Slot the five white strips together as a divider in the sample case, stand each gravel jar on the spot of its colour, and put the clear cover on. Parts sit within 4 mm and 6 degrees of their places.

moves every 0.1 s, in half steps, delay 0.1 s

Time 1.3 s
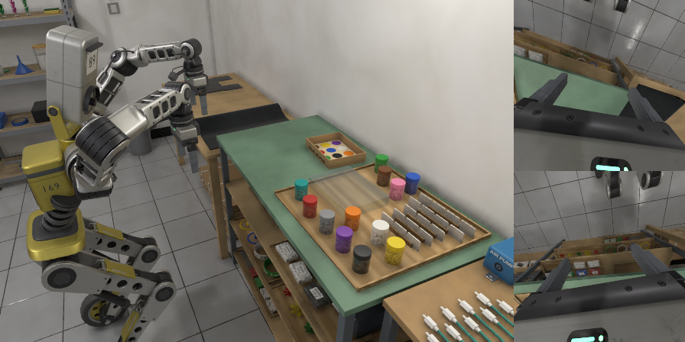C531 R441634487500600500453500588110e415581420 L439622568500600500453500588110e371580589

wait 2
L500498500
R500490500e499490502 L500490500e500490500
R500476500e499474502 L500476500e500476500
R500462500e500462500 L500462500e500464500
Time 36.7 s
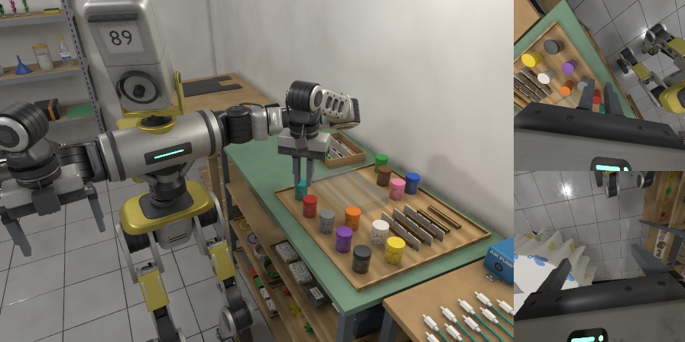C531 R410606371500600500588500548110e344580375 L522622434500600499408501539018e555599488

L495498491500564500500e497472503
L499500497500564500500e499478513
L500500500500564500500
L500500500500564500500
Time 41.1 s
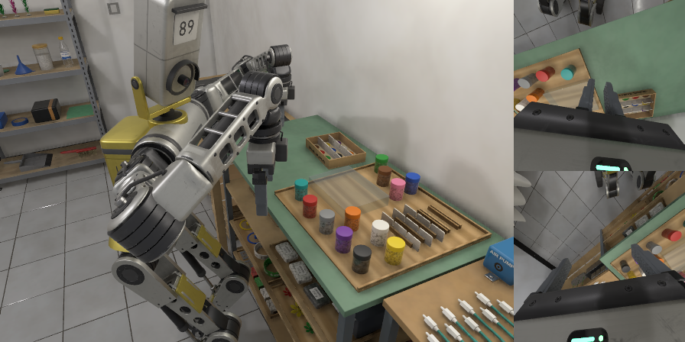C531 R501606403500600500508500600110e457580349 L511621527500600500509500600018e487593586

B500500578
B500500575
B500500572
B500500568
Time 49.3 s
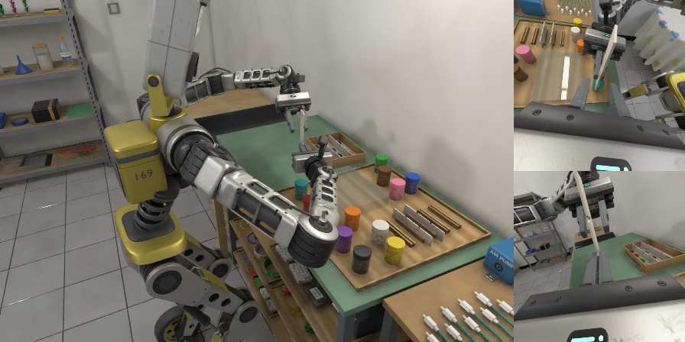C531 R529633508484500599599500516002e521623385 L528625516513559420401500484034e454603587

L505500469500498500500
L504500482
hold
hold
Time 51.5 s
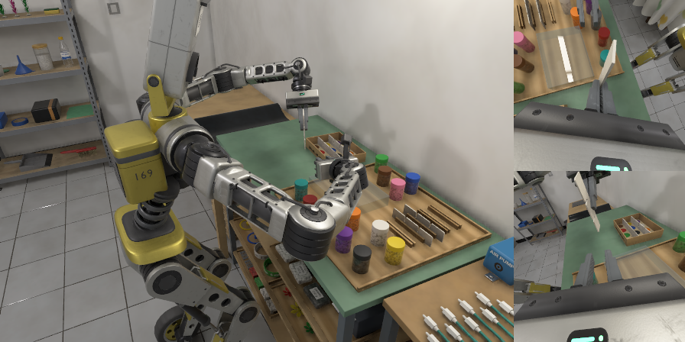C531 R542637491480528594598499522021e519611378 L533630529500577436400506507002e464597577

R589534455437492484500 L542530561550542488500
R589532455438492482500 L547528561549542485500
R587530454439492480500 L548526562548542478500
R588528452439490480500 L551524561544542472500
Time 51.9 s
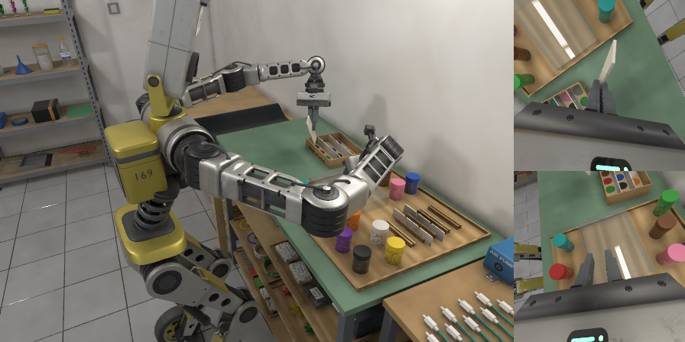C531 R564645480481574565596499529021e528606390 L542637544493596474410505544002e475593562

R588526452439490479500 L554524560539542467500
R590524453441490479500 L555524558536542464500
R582530456445490481500 L554522556534542460500
R570542464453492483500 L554520554529542461500
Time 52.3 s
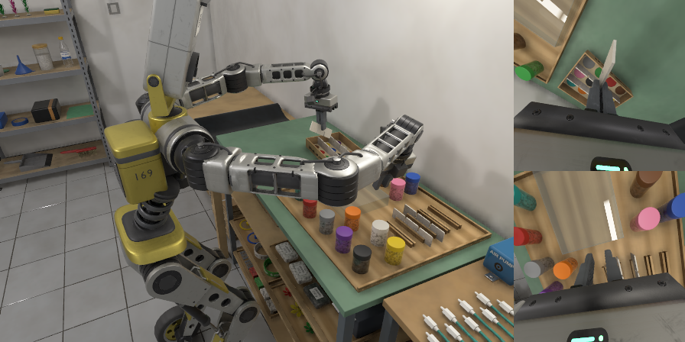C531 R584651469491597525594499535021e536601407 L554642557513599503430506571002e475592561

R547548475468494488500 L555520552529542461500
R520544490485496493500 L554522551529540461500
R504532500 L545534541525534465500
R498514504500498500500 L530554529518524475500
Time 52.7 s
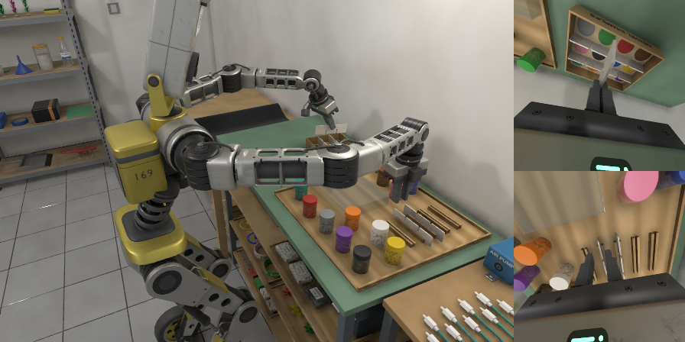C531 R595658463500600500592500539021e538601419 L564647568540590515455505589002e470595570

L517560516510514487500
R499502502 L506548505
L502528501501500498500
hold
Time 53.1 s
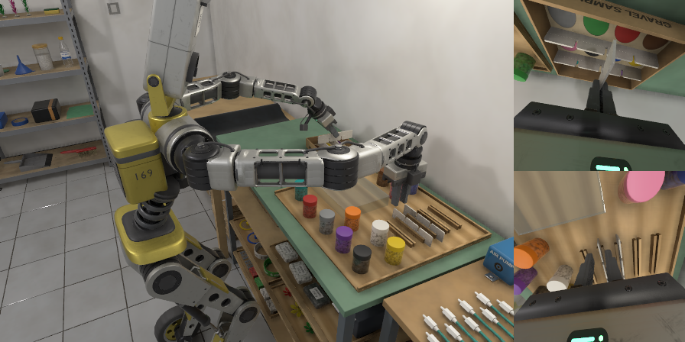C531 R595661464500600500592500539021e538602419 L570658573556581518470500595002e468602573

hold
hold
hold
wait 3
L501504498
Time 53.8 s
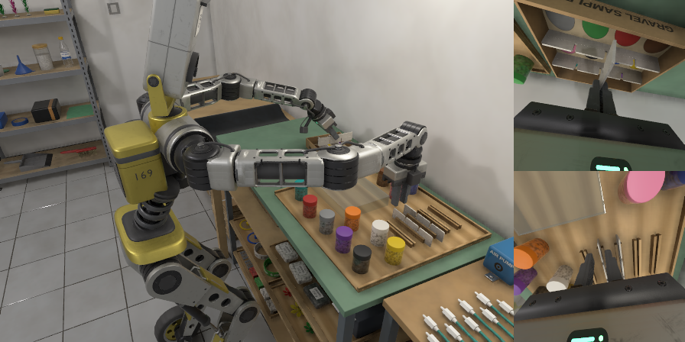C531 R595661464500600500592500540021e538602419 L570660573556581518470500595002e468603573

L499508497
L498512499
L497512501
L498512499
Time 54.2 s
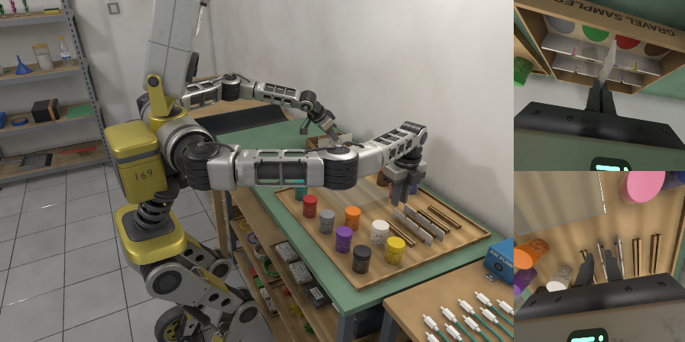C531 R595661464500600500592500540021e538602419 L570662573556581518470500595002e468604572

L500512500
L500512500
L500510500
L501510498
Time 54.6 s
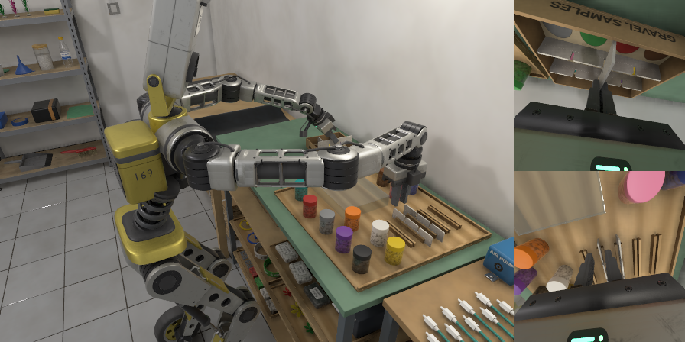C531 R595661464500600500592500540021e538602419 L569664573556581518470500595002e469605572

L500510500
L500512500
L500512500
L500512500
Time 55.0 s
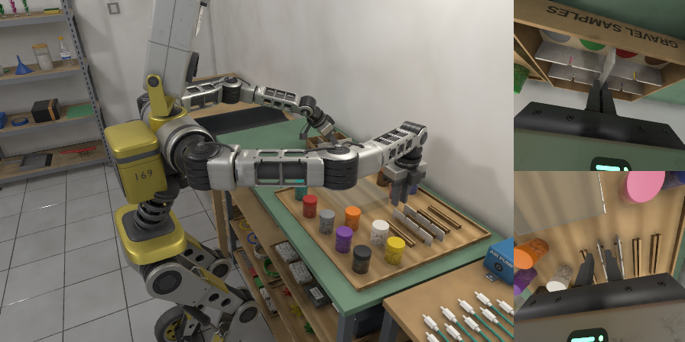C531 R595661464500600500592500540021e538602419 L570667573556581518470500595002e469606572

L499510502
L500510500
L500512500
L500512500
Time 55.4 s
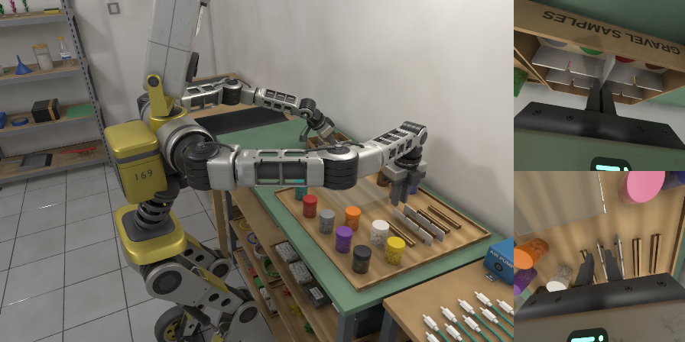C531 R595661464500600500592500540021e538602419 L570669573556581518470500595002e469607572

L500510500
L500510500
L500510500
hold
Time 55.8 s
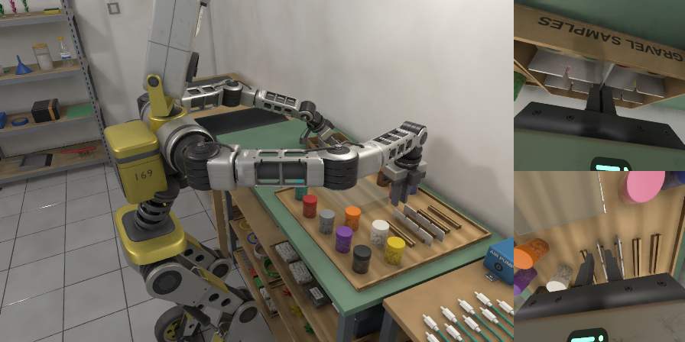C531 R595661464500600500592500540021e538602419 L570671573556581518470500595002e469609571

hold
R500524500
R500546500
R500550500
R500538500
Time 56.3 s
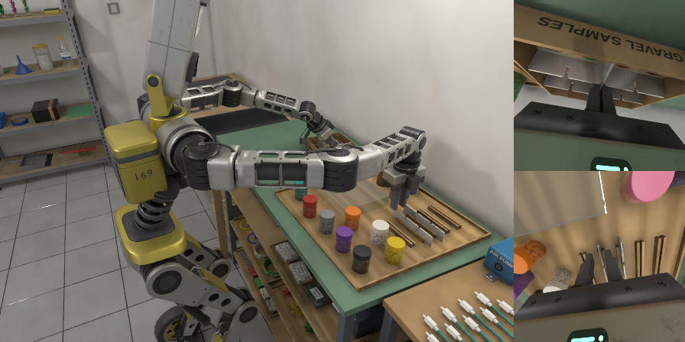C531 R595666464500600500592500540021e538604419 L570671573556581518470500595002e469609571

R501520498
hold
R500500500
R500500500500500500479
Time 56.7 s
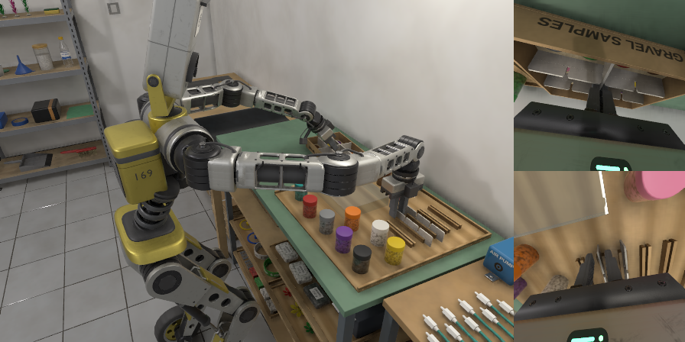C531 R595671463500600500592500540021e538607420 L570671573556581518470500595002e469609571

hold
R502500501
hold
hold
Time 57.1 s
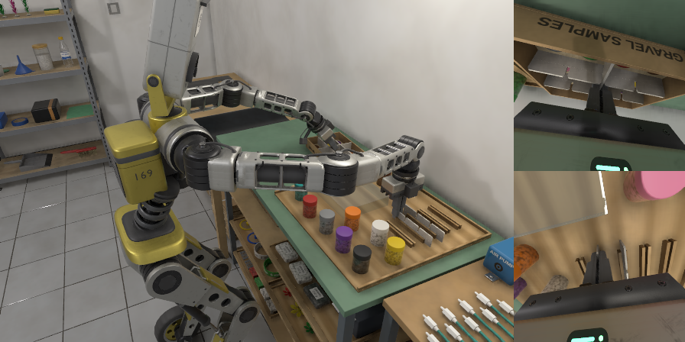C531 R595671464500600500592500539002e538607420 L570671573556581518470500595002e469609571

hold
R500468500 L500504500500500500516
R499432502 L500500500
R492402507504498502500 L500476500e498482504
R479390517511496505500e499452488 L500444500498500499516e494462513
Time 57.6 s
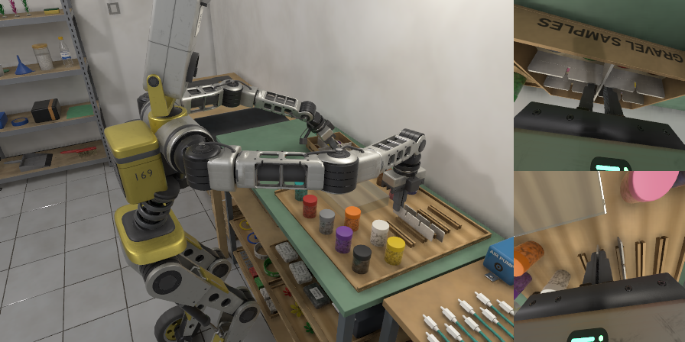C531 R595664464500600500592500540002e538604419 L570671573556581518470500595018e469609571

R449404543526492514500 L493416497500502496500
R422430570542488524500 L486404491501508487500
R415450575545486527500 L471424482501516474500
R416458572543486526500 L457450474502522463500
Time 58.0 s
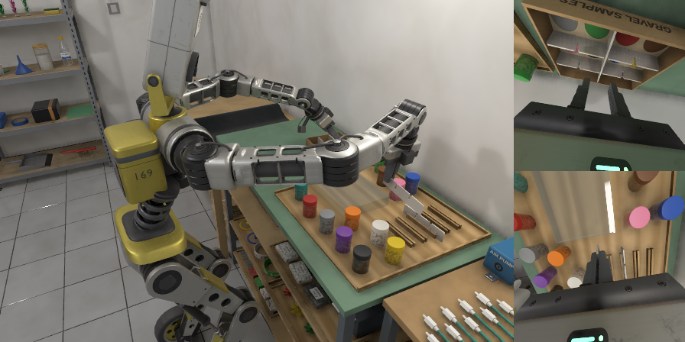C531 R584644473490598518589501545002e537597414 L568655572560578517472501596034e465599576

R415460575545486527500 L445466466502526457500
R408456581550484530500 L440468459500530452500
R409456577547486531500 L439470456500532452500
R422460565540488527500e501520494 L444474463500528458500
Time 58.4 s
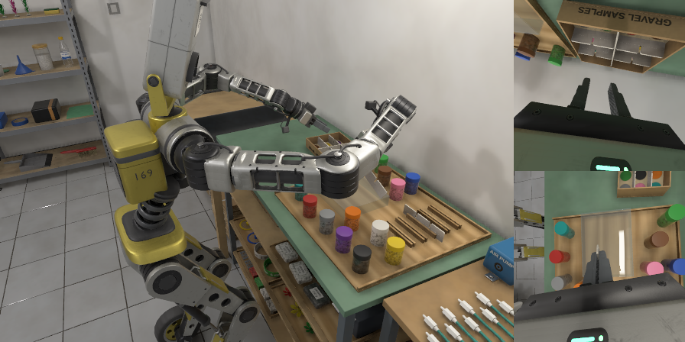C531 R565634489467582547583502555002e536601410 L557646565583555504492505600034e447599591

R433464555535488525500 L452478467500524462500e427584524
R440468549530490525500 L457478469500520467500e432608508
R443470547527492523500 L461480475498518471500e434612496
R448472542525492522500 L463482481496516472500e438600487
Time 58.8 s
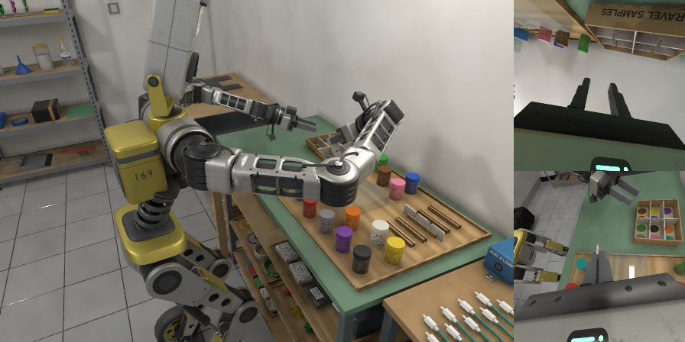C531 R551626500450562561578501562002e536606410 L547641558594532489510505599034e430617597

R451472539524492520500 L463482481496516472500e445584481
R441466548528490524500 L453478474491520467500e441578475
R421454562537486535500 L436470462486526458500
R413450565540484538500 L424466459482530452500
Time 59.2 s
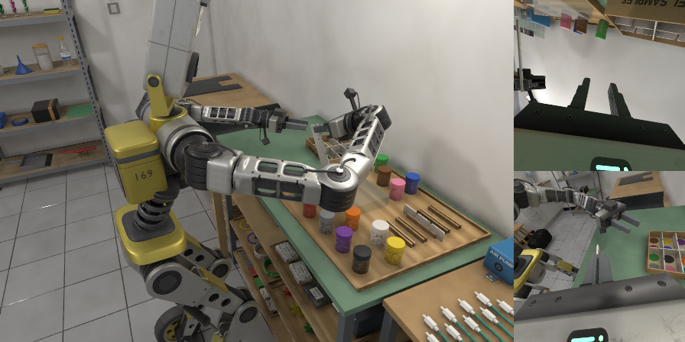C531 R537619511436536568573502568002e537611413 L536636552596506473526505596034e416636593

R422452559538486533500 L420466459479532451500e446540475
R446466541527492523500 L418464458474532451500e462518487
R476486518 L419462460474532451500
R497498503503500503500 L435470455478530457500
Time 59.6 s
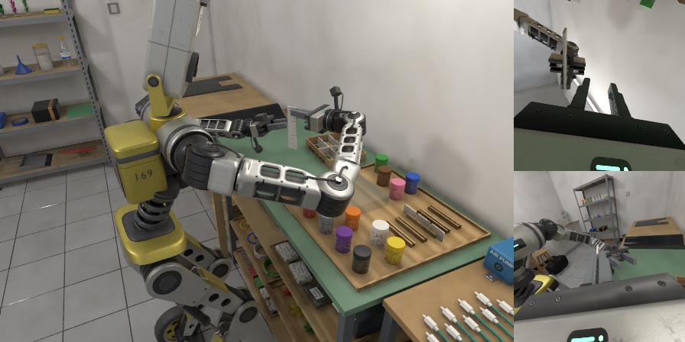C531 R521609523424502565565500576002e536621421 L519628543583468454549505587034e404645588

L467478447483524466500
L496486452489516477500
L514494465493508490500
R500500500 L518498480e527504495
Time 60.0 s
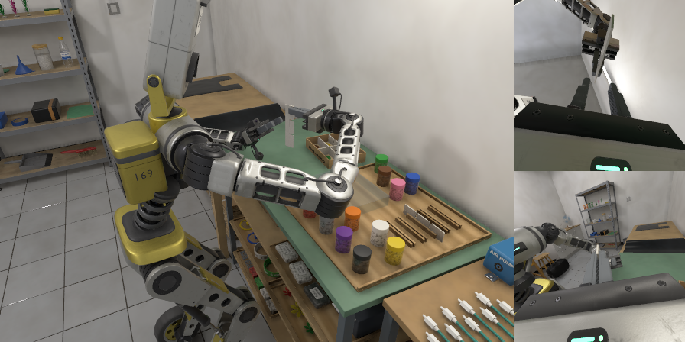C531 R520609524424499566566500576002e536622422 L511622533562442447564500576034e408651584

hold
hold
hold
hold
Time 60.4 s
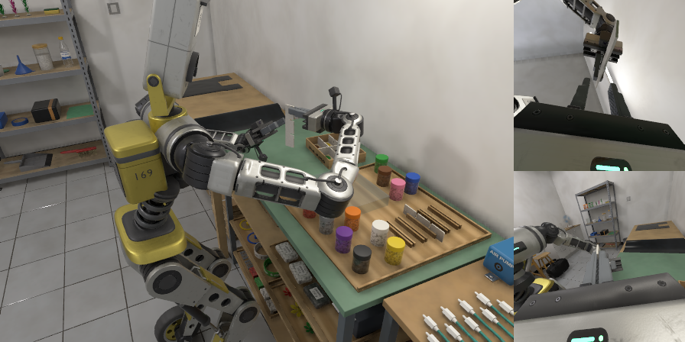C531 R520609524424500565565500576002e536622422 L513622530561441447565500576034e411652583

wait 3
L514502489
L526502477502502501500
L530500474
L525500479500500500500
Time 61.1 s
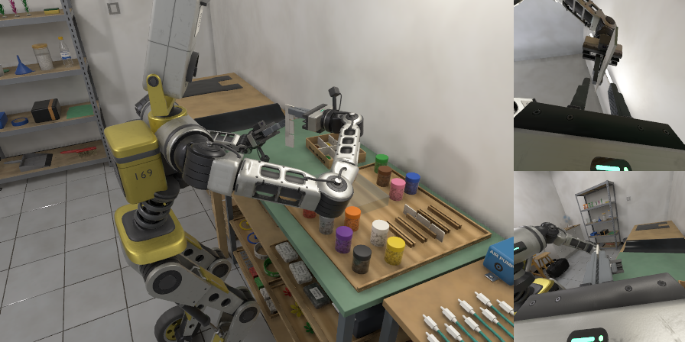C531 R520609524424500565565500576002e536622422 L516622528561442447566500575034e414653582

L515500487
hold
hold
L500500500500500500466
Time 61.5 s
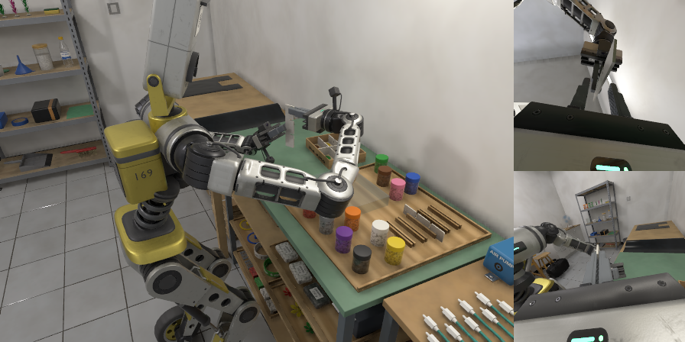C531 R520609524424500565565500576002e536622422 L519622525561442447566500575034e418654580

hold
hold
hold
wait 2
R500500500500500500519
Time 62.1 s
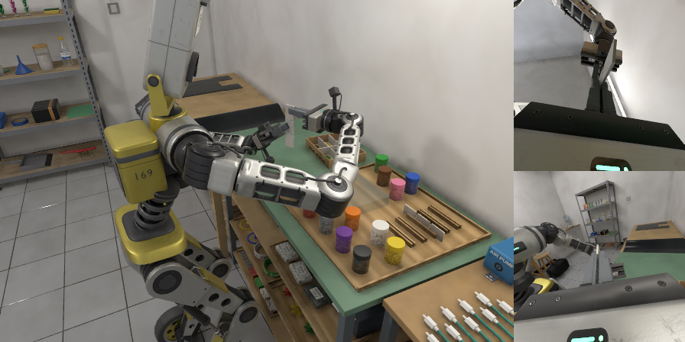C531 R520609524424500566566500576002e536622422 L519622525561442447566500575002e418654580

hold
hold
hold
R512500488 L488502512502498501500
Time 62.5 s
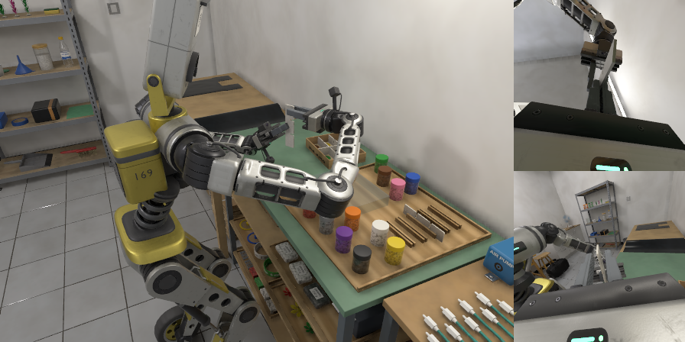C531 R520609524424500566566500576021e536622422 L519622525561442447566500575002e418654580

R537500467500498500500 L467502533503498503500
R545504446496492489500 L466508540508492512500
R530512430489482475500 L492516532515480525500
R511518428484472464500 L517524521523472535500
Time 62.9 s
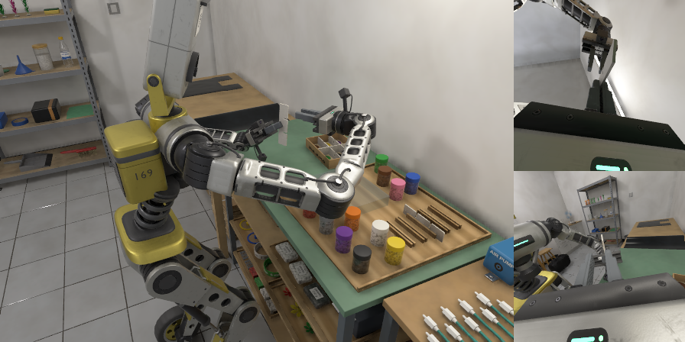C531 R528610515422505562562498578021e536621419 L514624531568449448562501579002e410651584

R497522430482466459500 L530528516525470540500
R491522434481464456500 L540530518524468544500
R491522434479464455500 L548530520523468546500
R492520432481464456500e503454497 L553532524520468547500
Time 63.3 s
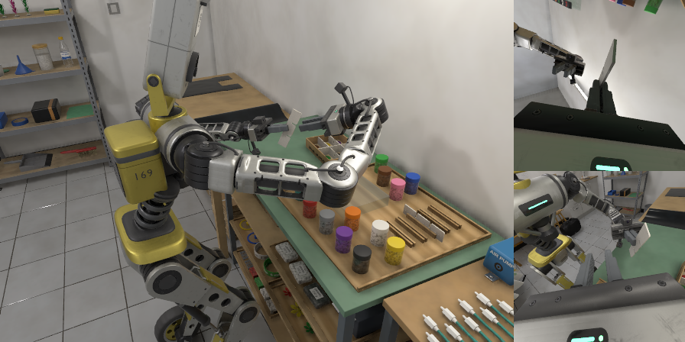C531 R527614500416538539540494592021e538612418 L521630535590482460541502591002e405650584

R492520432483464455500 L558532531517466550500
R495518434487464452500 L565532536514466551500
R497516435491466452500 L570532539511466552500
R499512436496466452500e489448462 L578534540507466552500
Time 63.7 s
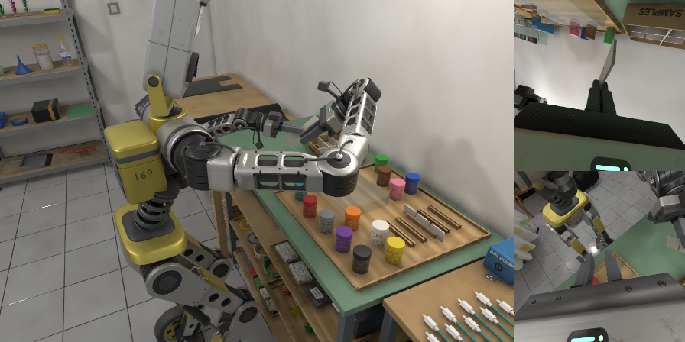C531 R526618487426566515515495599021e538604417 L533635541597515480521501598002e419655579

R501510436502464453500e483440450 L583532540504468553500e624442498
R500508438506466454500e479450446 L586532542500468553500e621410505
R500506443508466455500e479470446 L590528548498468552500e618398493
R502504448509468458500e479486451 L585526544496470547500e606410472
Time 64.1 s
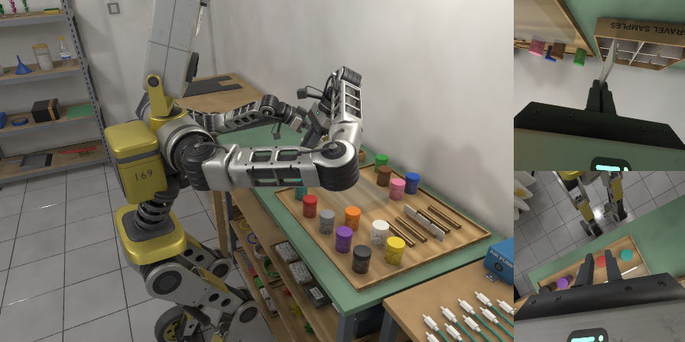C531 R526620471457590499484494598021e535593407 L554643551583556505492502600002e446644578

R503502455506472463500 L573524538496476538500e587420463
R502502461506476468500 L565524532495478531500e574428455
R502502463505478469500 L555532528495482526500
R501500461506476468500 L538552518496488518500
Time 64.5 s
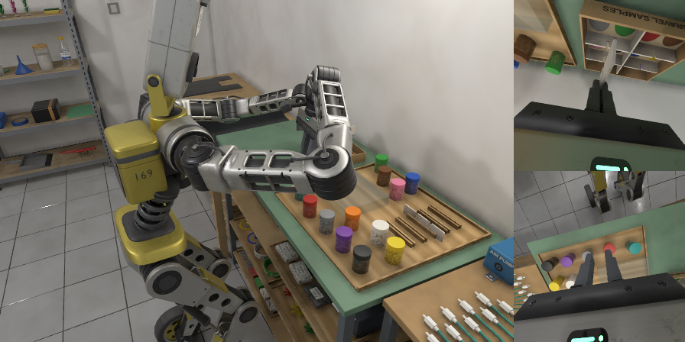C531 R526621462484599498462496592021e530591396 L569648559562577516474501596002e466625570

R500500467506478472500 L521564512498494510500
R501500483502488486500 L510552507
R502500496 L504534502
hold
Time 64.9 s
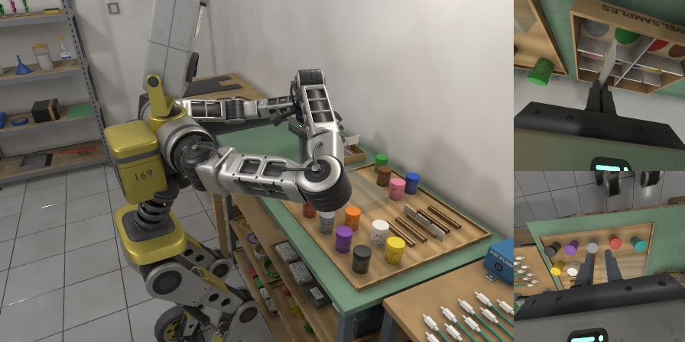C531 R527621456500600500451500587021e526592389 L574659561556581518470500595002e472623563

L497504501500498500500
hold
L500502500
hold
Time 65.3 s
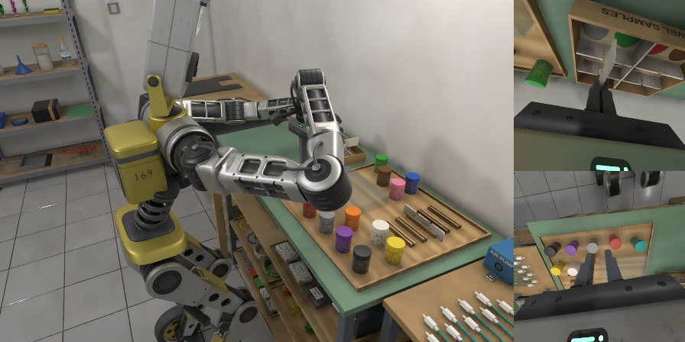C531 R527621456500600500451500587021e526592389 L573660561556581518469500595002e472624562

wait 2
L500502500
L500506500
L500510500500502500500
L501512498
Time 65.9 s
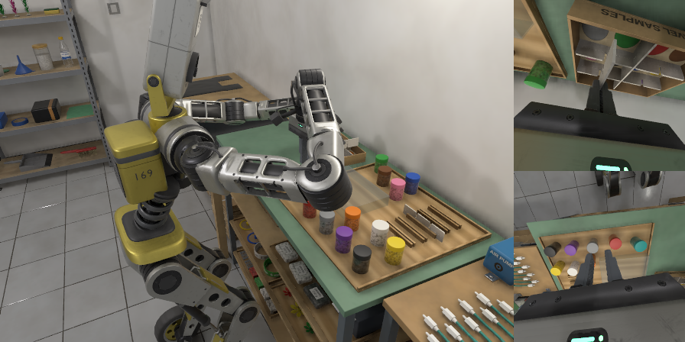C531 R527621456500600500451500587021e526592389 L573661561556581518469500595002e472624562

L500512500
L500510500
L500510500
L500512500
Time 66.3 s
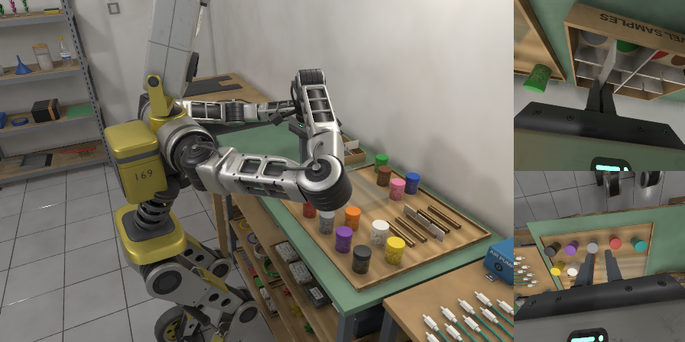C531 R527621456500600500451500587021e526592389 L573663561556581517470500595002e472625562

L500512500
L500512500
L500512500
L500512500
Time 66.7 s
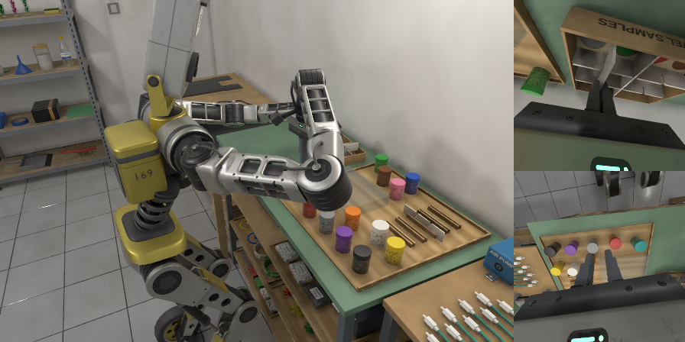C531 R527621456500600500451500587021e526592389 L574666561556581517470500595002e471626562

L500510500
L500510500
L500510500
L501512498
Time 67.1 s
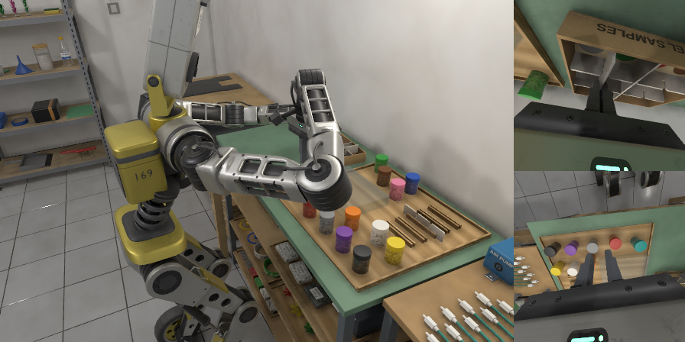C531 R527621456500600500451500587021e526592389 L573668561556581518470500595002e471627561

L501512498
L500512500
L499510502e501496503
L500508500
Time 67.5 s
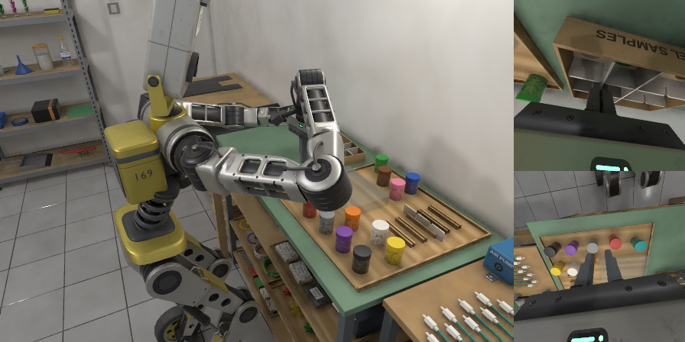C531 R527621456500600500451500587021e526592389 L574671561556581518470500595002e471628561

hold
hold
L500500500
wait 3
L500500500500500500516
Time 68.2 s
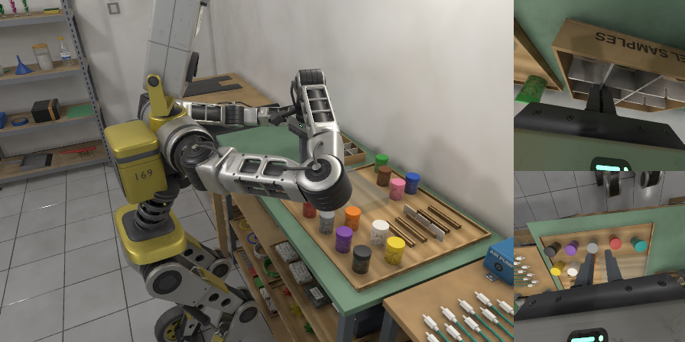C531 R527621456500600500451500587021e526592389 L574671561556581518470500595002e471628561

hold
hold
hold
L500498500
L502478501
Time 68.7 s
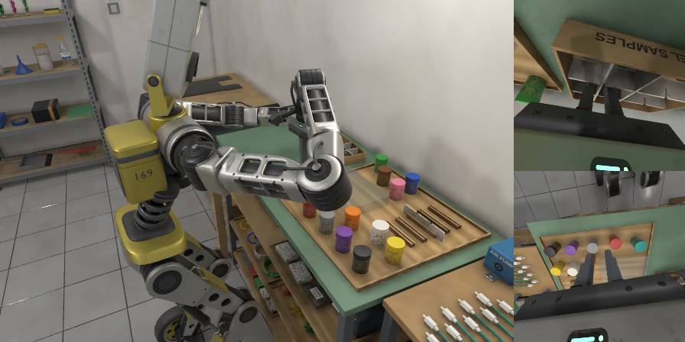C531 R527621456500600500451500587021e526592389 L574671561556581518470500595018e471628561

L499452502
L491422500
L478404501498498504500
L442416502495496511500
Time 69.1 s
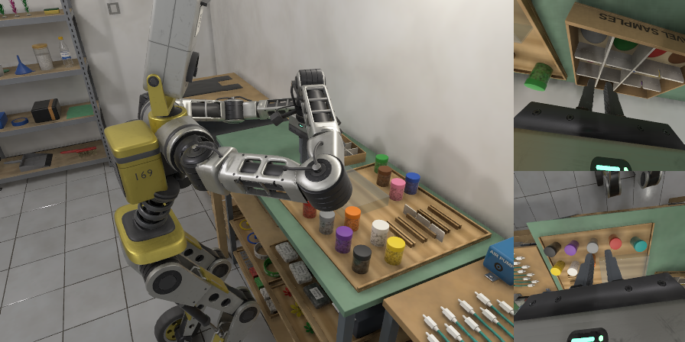C531 R527621456500600500451500587021e526592389 L572659561556581518470500595018e471624564

L403442506492496516500e456494561
L379458508493494519500e446502565
L373464508493492521500e445502558
L374466506491492520500
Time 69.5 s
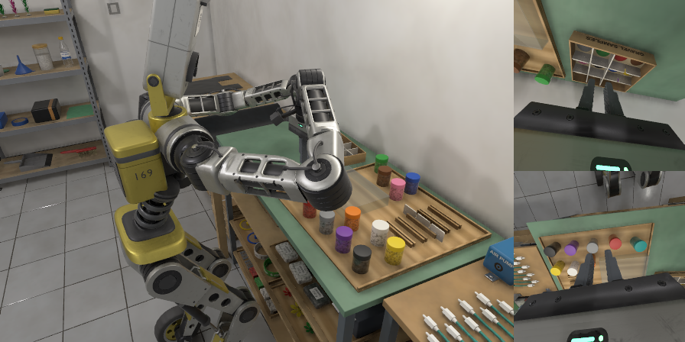C531 R527621456500600500451500587021e526592389 L551645562546588516466501594018e463620576

L373468508490494522500
L371468507492494523500e441472552
L372468505492494523500e432442557
L372466505492494523500e425426553
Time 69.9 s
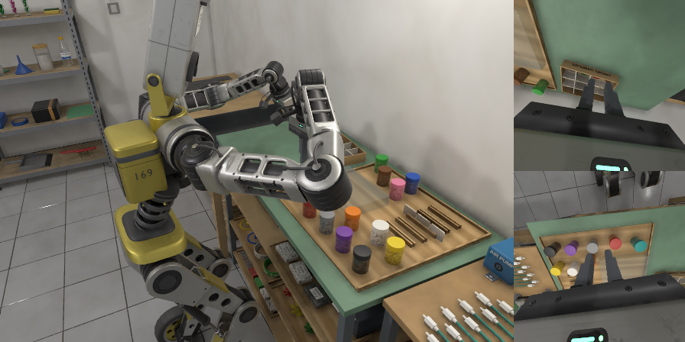C531 R527621456500600500451500587021e526592389 L523638563532594512461501592018e450618587

L371466507490492522500e414420548
L372466505490492522500e411426536
L372466505490492522500e411438525
L372464505490494522500e410454518
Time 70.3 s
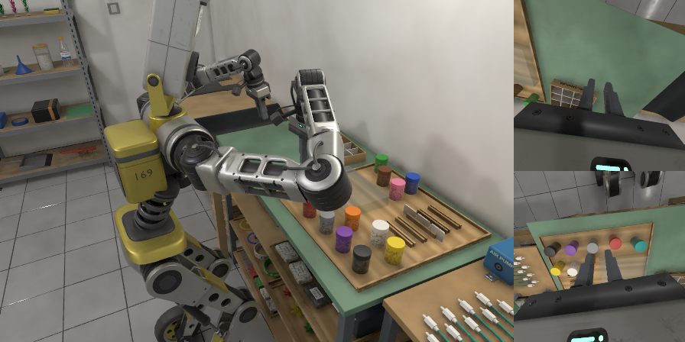C531 R527621456500600500451500587021e526592389 L499631564519598508457501590018e432602597

L374464506490494522500e409462511
L386468504491494520500e421476505
L406474503492494516500
L445484501
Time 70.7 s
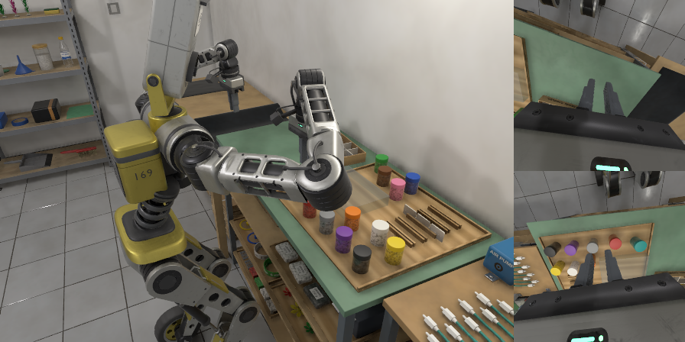C531 R527621456500600500451500587021e526592389 L470623565503600502452500588018e413593600

L480494500497498505500
hold
hold
hold
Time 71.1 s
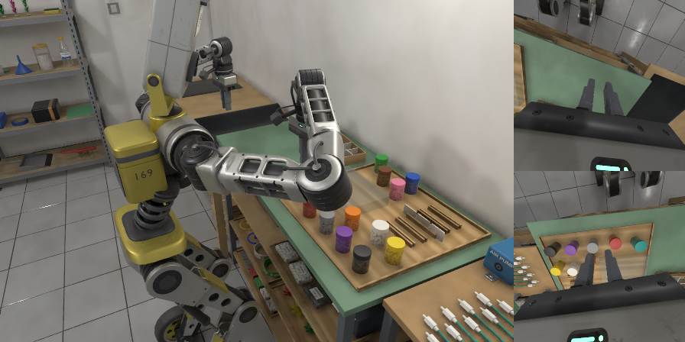C531 R527621456500600500451500587021e526592389 L465621565500600500451500587018e408593600

B500500509
B500500525
L499500502 B500500543
B500500555
